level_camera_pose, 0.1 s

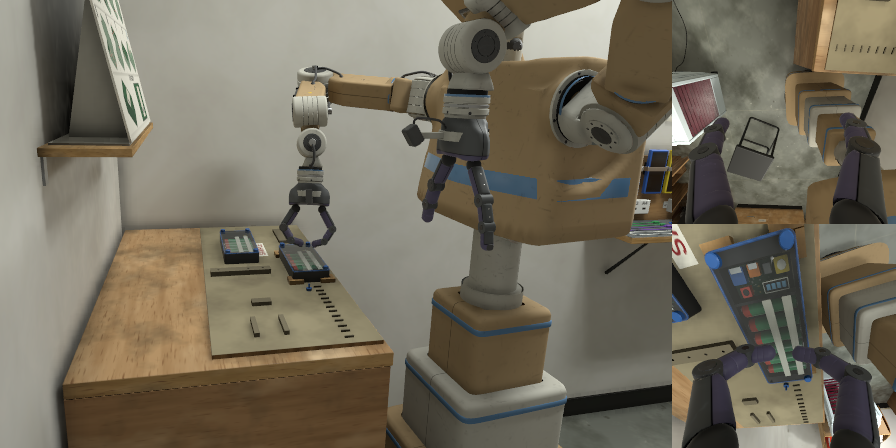R -51 357 1167, 0 98 -17, 100 0 1, 17, tips 0 -17 130, 0 17 131. L 173 180 721, 0 100 0, -35 0 94, 126, tips 0 75 146, 0 -74 147. Base. Camera 413, 1 25 97, 100 -4 0
R487589542500598483600500501017t500500500i500500500 L543545430500600500465500594126t500500500i500500500 B500500500

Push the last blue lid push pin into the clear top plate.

R487589542500598483600501501017 B497516557
